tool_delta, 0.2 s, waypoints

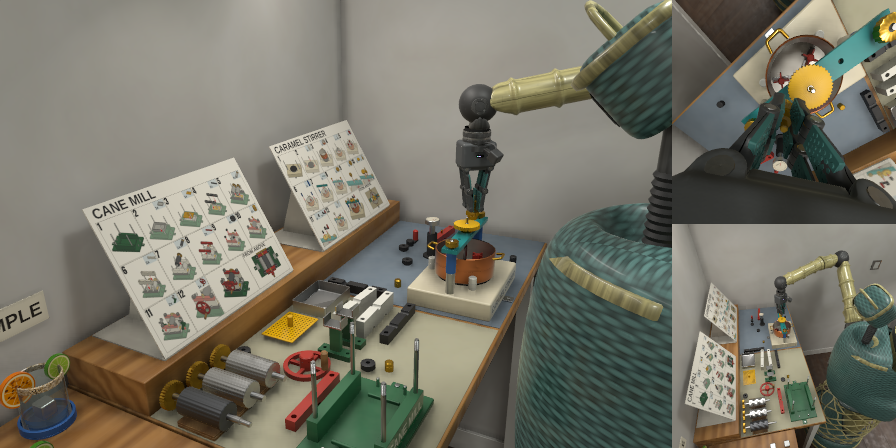R 315 418 1280, 0 100 -1, -99 0 -11, 10. Base. Camera 632, -1 34 94, 100 3 0

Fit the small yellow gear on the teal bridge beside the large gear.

R500500505500500500490 B500500500
